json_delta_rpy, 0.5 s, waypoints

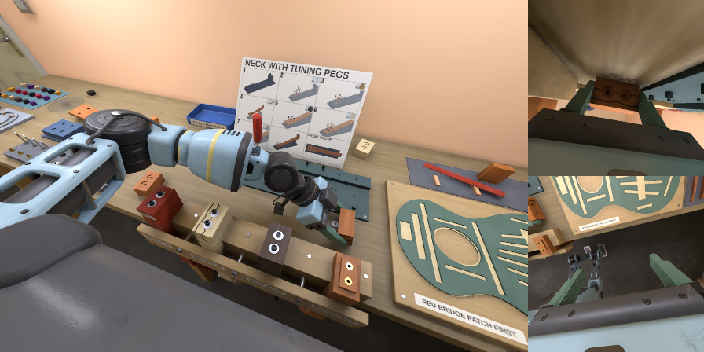R 291 -365 302, 0 0 -100, 0 -100 0, 110. L 458 -74 25, -1 -78 -62, 100 -1 -1, 70. Base. Head 20 48. Camera 188 27 449, 63 23 -74, 34 -94 0

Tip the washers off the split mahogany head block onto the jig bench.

{"right": {"position": {"x": 0.0, "y": 0.1, "z": -0.1}}, "left": {"position": {"x": -0.3, "y": 2.1, "z": 37.6}, "rotation": {"roll": 0.0, "pitch": 0.1, "yaw": 0.0}, "grip": 0.54}, "base": {"forward": -0.1, "left": 0.1, "turn_left": 0.0}, "head": {"pan": -0.1, "tilt": 0.0}}
